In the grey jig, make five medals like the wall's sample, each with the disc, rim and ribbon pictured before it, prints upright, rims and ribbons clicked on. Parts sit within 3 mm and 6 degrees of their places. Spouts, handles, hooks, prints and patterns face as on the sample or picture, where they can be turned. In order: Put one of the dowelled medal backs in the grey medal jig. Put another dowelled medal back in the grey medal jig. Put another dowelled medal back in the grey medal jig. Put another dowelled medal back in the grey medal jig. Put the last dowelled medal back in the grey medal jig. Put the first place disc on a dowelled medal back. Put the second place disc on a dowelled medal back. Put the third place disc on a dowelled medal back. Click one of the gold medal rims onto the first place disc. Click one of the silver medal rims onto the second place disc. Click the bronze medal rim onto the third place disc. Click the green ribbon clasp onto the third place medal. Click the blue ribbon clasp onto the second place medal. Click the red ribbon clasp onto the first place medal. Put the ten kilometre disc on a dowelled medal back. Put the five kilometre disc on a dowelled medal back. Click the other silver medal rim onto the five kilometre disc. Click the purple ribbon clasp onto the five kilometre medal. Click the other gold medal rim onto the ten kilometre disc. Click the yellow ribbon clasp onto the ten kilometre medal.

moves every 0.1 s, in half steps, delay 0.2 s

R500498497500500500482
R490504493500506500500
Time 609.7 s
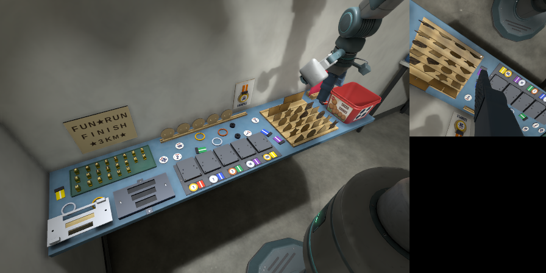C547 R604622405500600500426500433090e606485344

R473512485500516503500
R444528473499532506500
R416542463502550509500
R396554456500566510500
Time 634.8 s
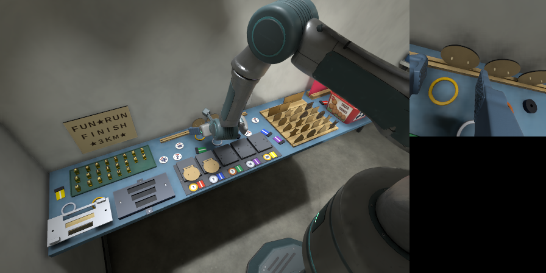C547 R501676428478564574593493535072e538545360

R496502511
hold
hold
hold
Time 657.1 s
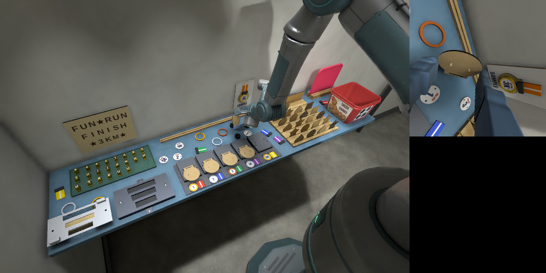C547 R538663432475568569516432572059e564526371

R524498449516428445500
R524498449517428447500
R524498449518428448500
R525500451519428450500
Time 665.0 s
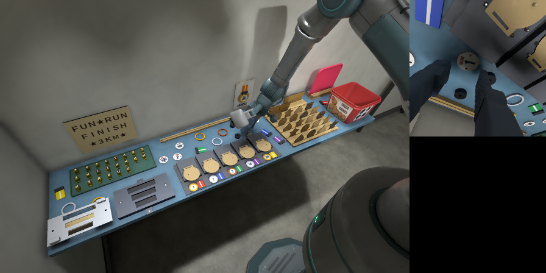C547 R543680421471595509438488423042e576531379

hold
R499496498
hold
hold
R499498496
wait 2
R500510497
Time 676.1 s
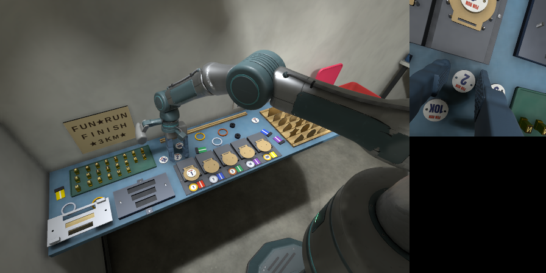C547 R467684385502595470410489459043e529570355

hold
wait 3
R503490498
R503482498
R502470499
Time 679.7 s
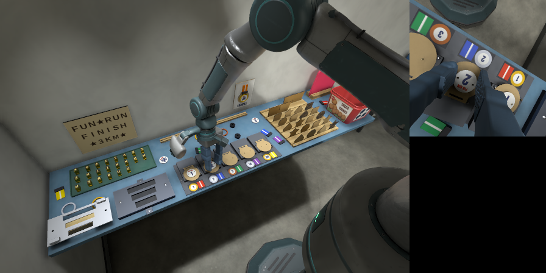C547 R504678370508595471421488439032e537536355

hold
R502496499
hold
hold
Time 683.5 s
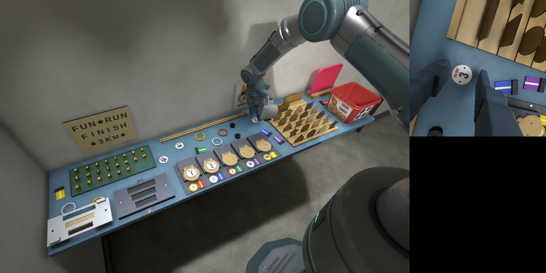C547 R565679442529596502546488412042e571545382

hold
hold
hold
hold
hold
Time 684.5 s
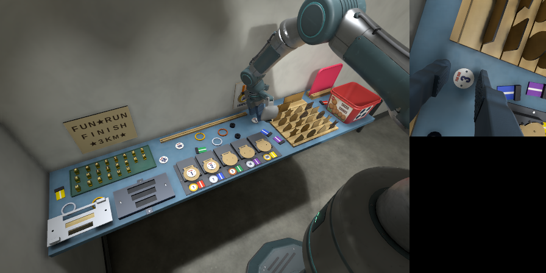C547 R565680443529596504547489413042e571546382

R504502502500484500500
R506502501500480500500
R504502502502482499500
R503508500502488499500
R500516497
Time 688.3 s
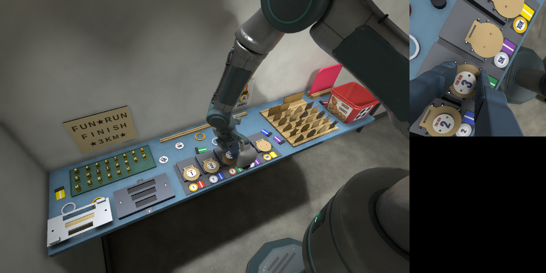C547 R529675382529595509561489421032e540526352

R500498500
hold
hold
hold
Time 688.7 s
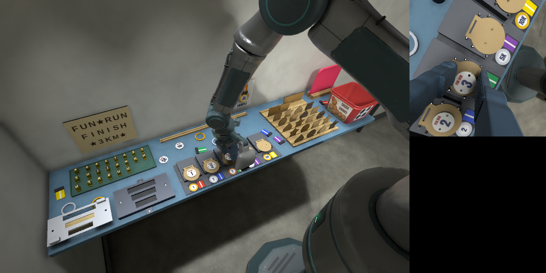C547 R528676382529595508561489421032e539527351

R503498500
hold
R504498499
R504498499
R503498500
hold
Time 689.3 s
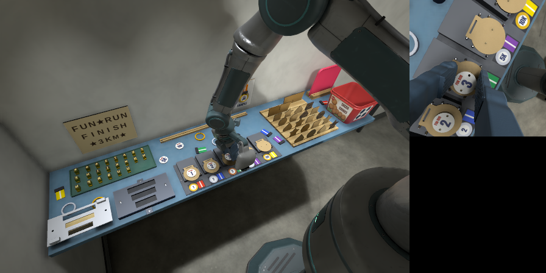C547 R529676382529595508561489421032e539527352

hold
R504504499501498502500
R507508500501496502500
R507510500
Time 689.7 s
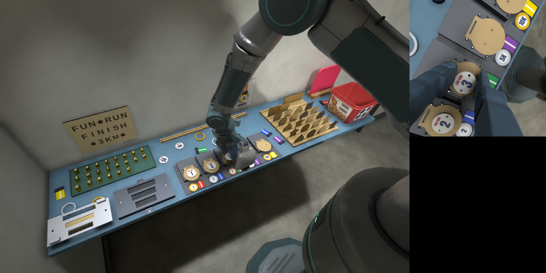C547 R529676382529595508561489421032e539527352

R504508499
R502506499
R500504497
R500502497
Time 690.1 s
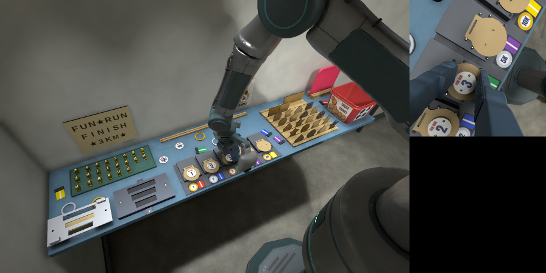C547 R530679382528596509562489422032e539528352

hold
hold
hold
R502498499500500500510
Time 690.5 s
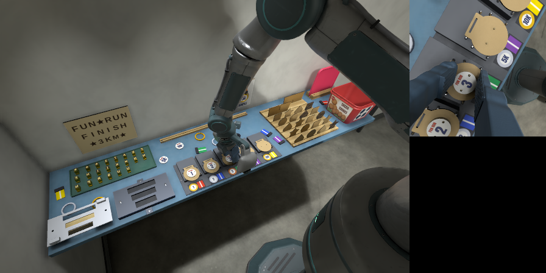C547 R530679382528596509562489422032e538529353

R502498499500500500507
hold
hold
hold
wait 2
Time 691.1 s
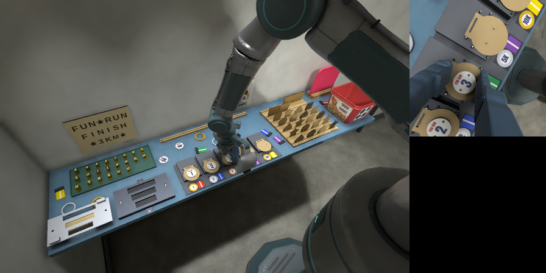C547 R530679382528596509562489422040e538529352

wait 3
R503494498
R505488496
R505482496
R503478498
R502482499
hold
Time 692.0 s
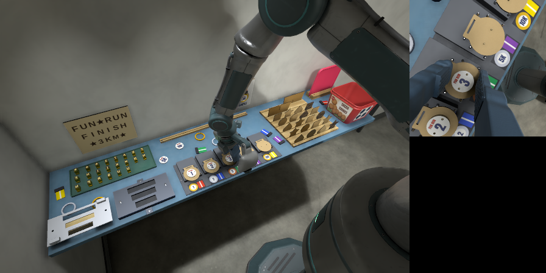C547 R530677381528596509562489422040e539528352

hold
hold
R491494512498490501513
R479492529497476502500
R457492556496454505500
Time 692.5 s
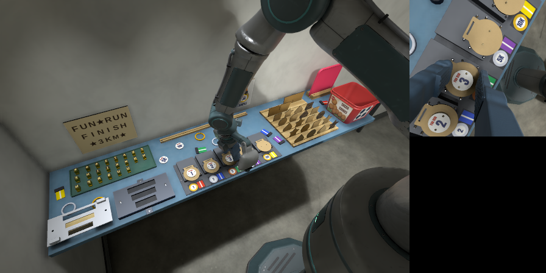C547 R530676381528596509562489422040e540526351

R440496579496434508500
R427496596496420508500
R422498602499414506500
R419498605505410504500
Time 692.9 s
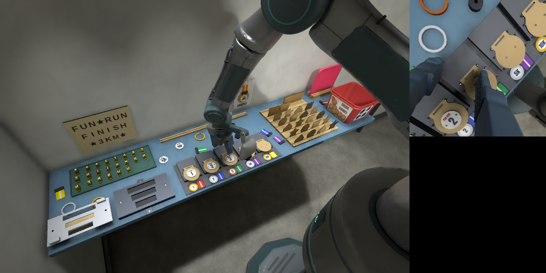C547 R520675394520597515586490450053e541529355

R421502604510412503500
R431508591510422500500
R445516573510438500500
R466520544507462500500
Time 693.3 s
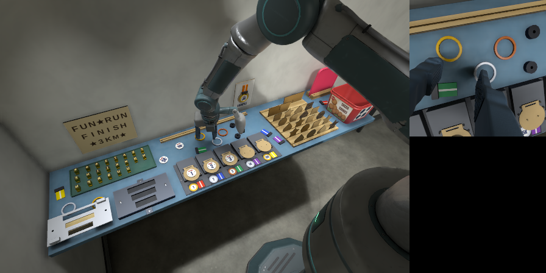C547 R506675412508597524600492501053e540535358

R485516519506482501500
R495508504503494500500
hold
hold
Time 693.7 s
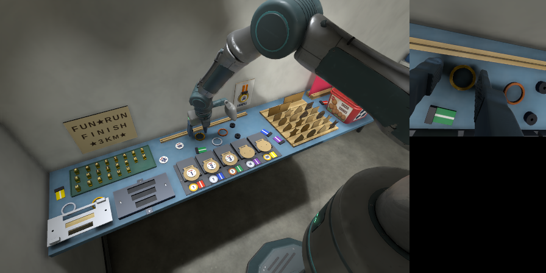C547 R497679422501596529594490531053e539543361

hold
R506502501
R510508503
R511516501500500503500
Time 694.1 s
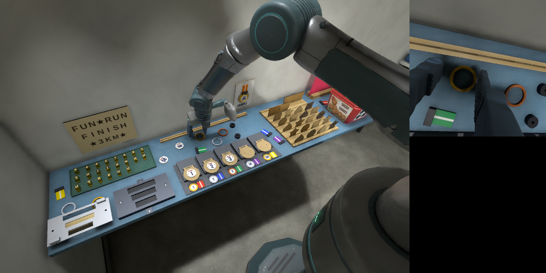C547 R497679422500596530594490532053e539543361

R506518501
R503516498
R500512497
hold
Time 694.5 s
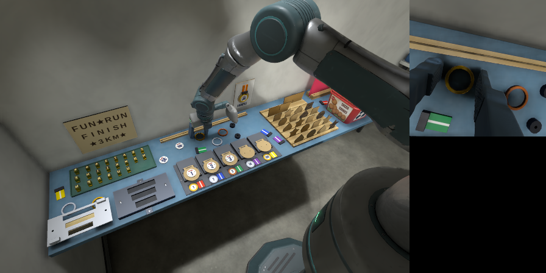C547 R499683423499596529594491532053e540545362

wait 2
R502498499500500500490
R502498499500500500490
R502498499502500499490
hold
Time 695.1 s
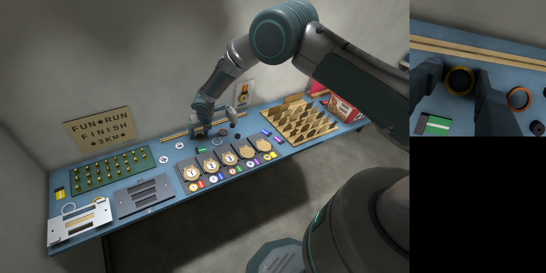C547 R498684423499596529594491532053e540547362

R502498499500500500493
hold
hold
hold
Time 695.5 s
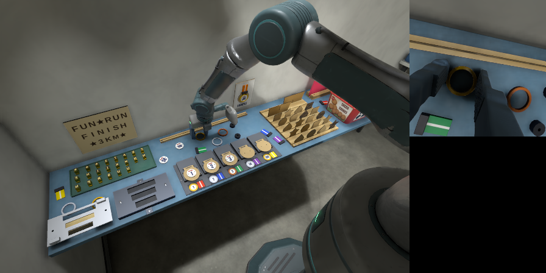C547 R498684423499596529594491532044e540547362

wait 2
R502490499
R502480496500502500500
R499468478498512501500
R498462454496524501500
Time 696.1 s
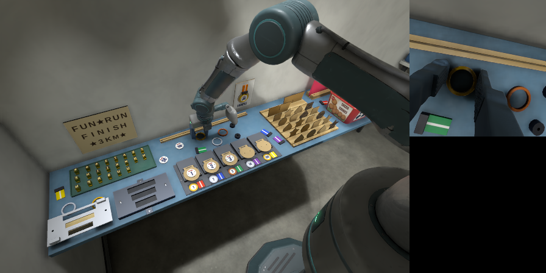C547 R499684423499596529594491532044e540546362

R493456412492546499500
R490454379489564499500
R486466360492574499500
R485484355493578498500
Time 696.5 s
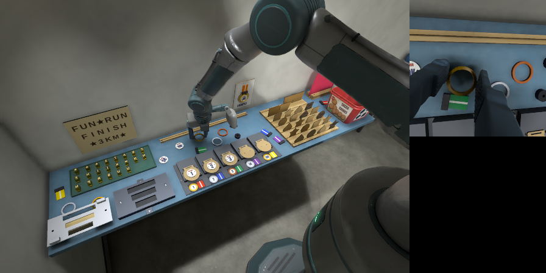C547 R498676411505597526599492510044e538539358

R482496355496578495500
R480498359501576494500
R481506371505568494500
R483512392506558495500
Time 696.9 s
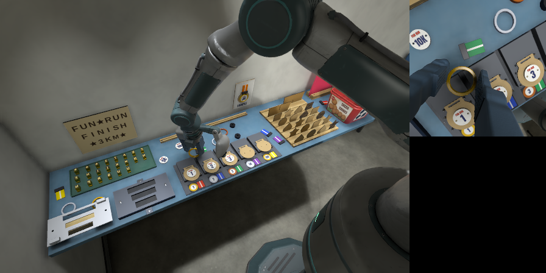C547 R494673383518597517590490458044e530532344

R488518429505538496500
R495514464502520499500
R500508487
hold
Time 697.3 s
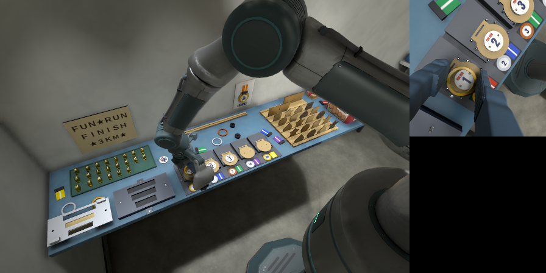C547 R491676364527595514570491429044e523535333

hold
hold
R507500502
R512504503
R511508501
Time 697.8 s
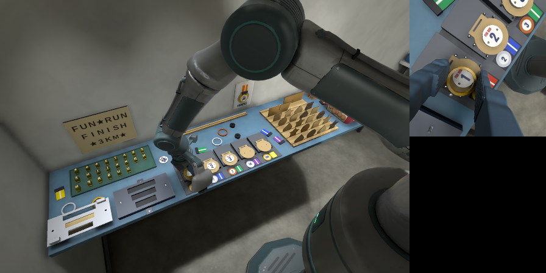C547 R491676363527595513569490428044e522536332

R506510501
R501510502
R503510500
R502502499
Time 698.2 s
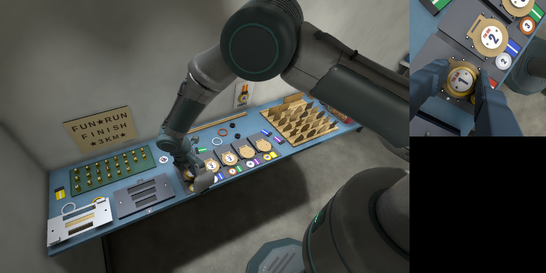C547 R492679363527595513569490428044e522537333

R503496498
hold
hold
hold
R504496499500500500510
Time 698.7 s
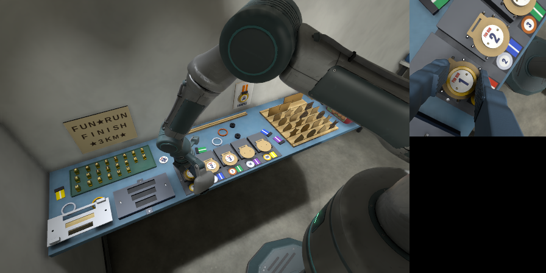C547 R492679363527595513569490428044e522537333

R504496499501500502509
R502496499
hold
hold
hold
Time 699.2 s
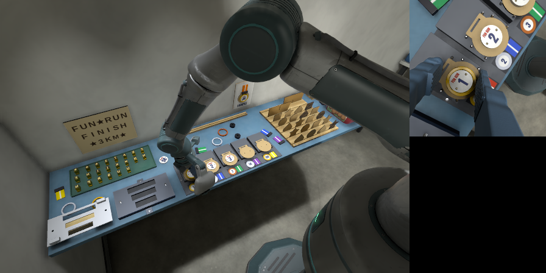C547 R492679363526596513569491428053e522537333

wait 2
R504494499
R506486498
R511480504
R517478519499500498500
R534480544498498497500
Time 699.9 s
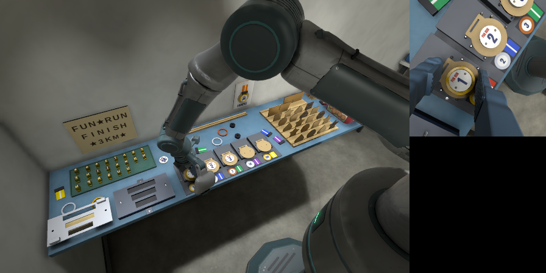C547 R493678363526596513569491428053e522536333

R550484572
R565490594497496500500
R570494605497494500500
R568498612500494500500
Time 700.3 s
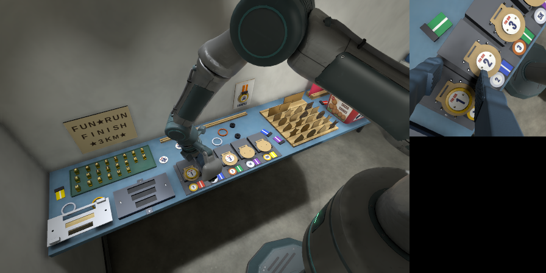C547 R500674374527595512569489429053e526533338

R564502613501494502500
R557508607503494500500
R547516595504494502500
R534520567
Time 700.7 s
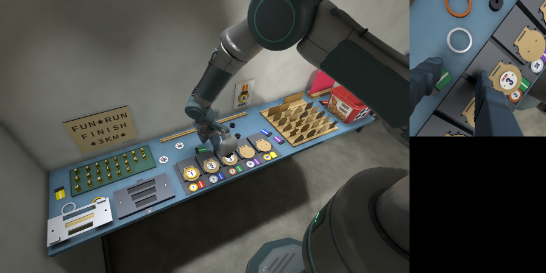C547 R513675396526596512572489432053e535534352

R519518538503496500500
R505512514503498500500
hold
hold
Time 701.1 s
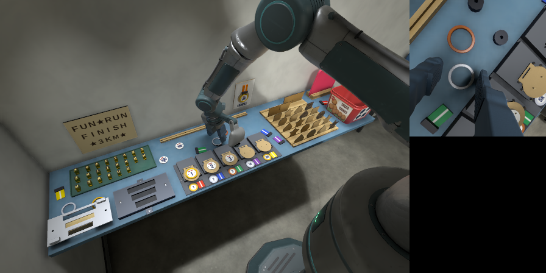C547 R519679409525596514574490434053e541539360

hold
hold
hold
R506502501500490500500
R510508503500482500500
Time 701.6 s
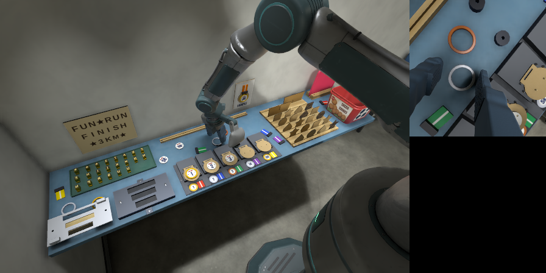C547 R519679409525596515574491434053e541539360

R508514501499486498500
R503516500500494500500
R500516500
R500512500
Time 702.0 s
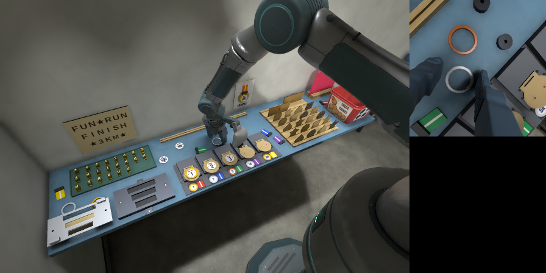C547 R520682409524596516580490440053e541540361

hold
hold
hold
R502498499500500500485
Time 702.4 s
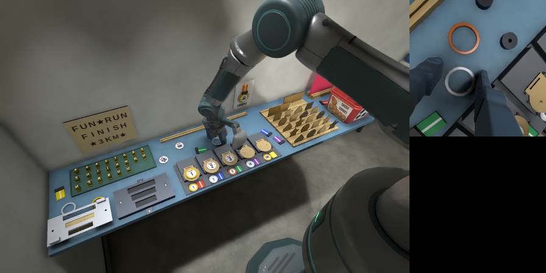C547 R519684409524596517580490441053e540542362

hold
hold
hold
hold
hold
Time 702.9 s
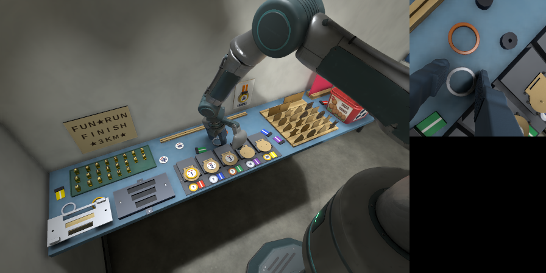C547 R519684409524596517580490441044e540542362

R502490499
R502480499
R502470499
R501464494
R498456484500504500500
R494454466499510498500
